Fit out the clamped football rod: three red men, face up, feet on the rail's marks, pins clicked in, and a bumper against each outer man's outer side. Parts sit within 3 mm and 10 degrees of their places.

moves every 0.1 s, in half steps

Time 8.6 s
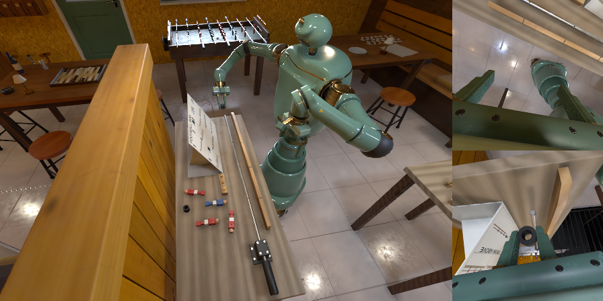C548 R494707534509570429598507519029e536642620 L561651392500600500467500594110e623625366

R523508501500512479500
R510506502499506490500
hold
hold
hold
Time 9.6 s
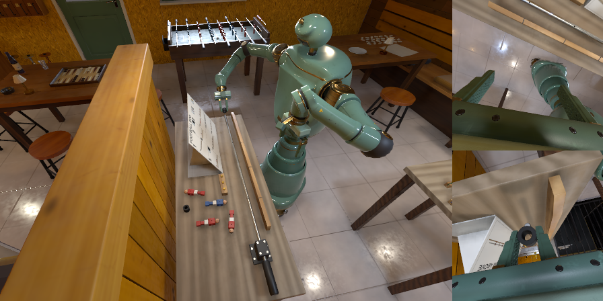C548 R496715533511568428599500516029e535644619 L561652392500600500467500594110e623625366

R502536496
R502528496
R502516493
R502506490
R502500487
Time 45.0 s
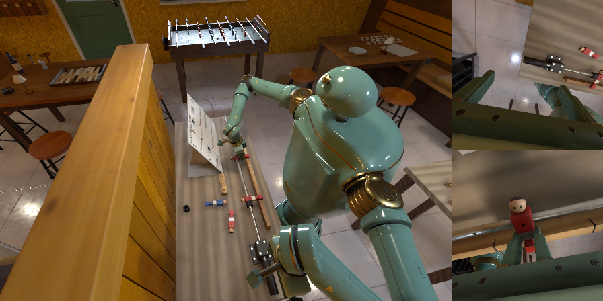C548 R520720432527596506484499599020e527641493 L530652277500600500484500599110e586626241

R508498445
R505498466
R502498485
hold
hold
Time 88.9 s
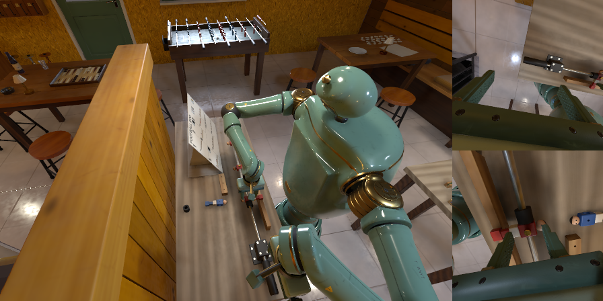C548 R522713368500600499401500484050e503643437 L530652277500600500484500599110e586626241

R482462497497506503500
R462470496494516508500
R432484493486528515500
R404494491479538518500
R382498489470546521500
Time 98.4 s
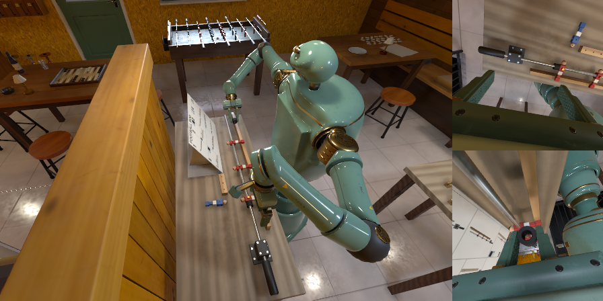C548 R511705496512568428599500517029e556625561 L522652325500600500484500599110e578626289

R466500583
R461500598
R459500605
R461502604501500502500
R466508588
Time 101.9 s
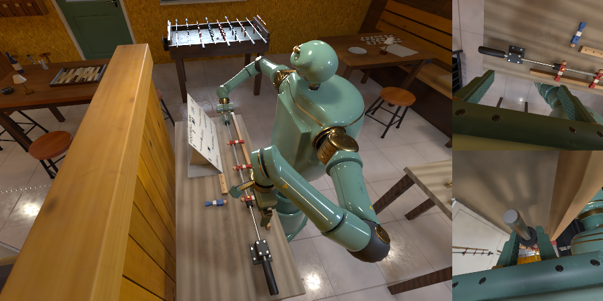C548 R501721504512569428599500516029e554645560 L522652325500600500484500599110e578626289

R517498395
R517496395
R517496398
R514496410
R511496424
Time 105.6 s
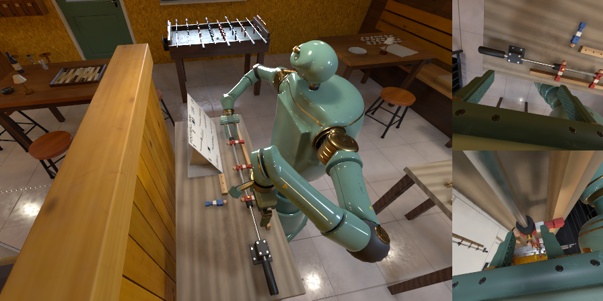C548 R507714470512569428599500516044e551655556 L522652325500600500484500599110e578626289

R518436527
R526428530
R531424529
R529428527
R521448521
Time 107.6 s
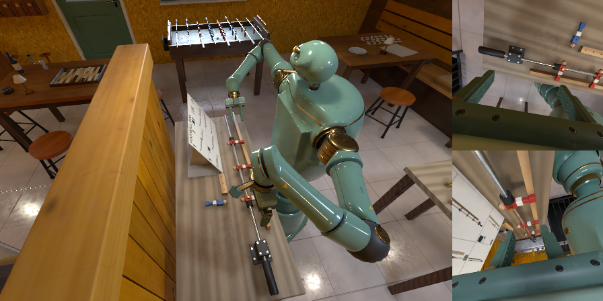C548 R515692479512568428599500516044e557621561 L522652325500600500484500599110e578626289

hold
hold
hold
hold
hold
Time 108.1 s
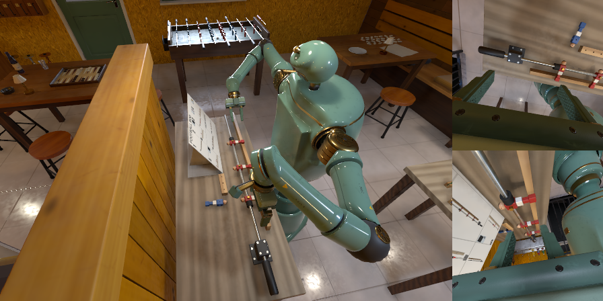C548 R515692479512568428599500516044e557621561 L522652325500600500484500599110e578626289

done
